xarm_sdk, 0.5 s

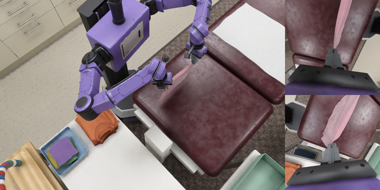R 439 -119 1048, 17 23 -96, 86 44 26, 3. L 478 91 1048, 13 -2 -99, -97 18 -14, 3. Base. Camera 654 -547 2024, -26 30 -92, 80 60 -4
right.set_servo_cartesian([438.6, -119.0, 1048.4, 164.8, -7.2, 118.9])
right.set_gripper_position(26)
left.set_servo_cartesian([478.3, 91.0, 1048.1, -172.1, 0.1, -100.7])
left.set_gripper_position(26)
base.move(0.0, 0.0, 0.0)

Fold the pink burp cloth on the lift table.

right.set_servo_cartesian([436.4, -118.5, 1056.0, 164.8, -7.4, 116.9])
right.set_gripper_position(51)
left.set_servo_cartesian([474.3, 92.7, 1055.9, -172.1, 0.1, -99.9])
left.set_gripper_position(50)
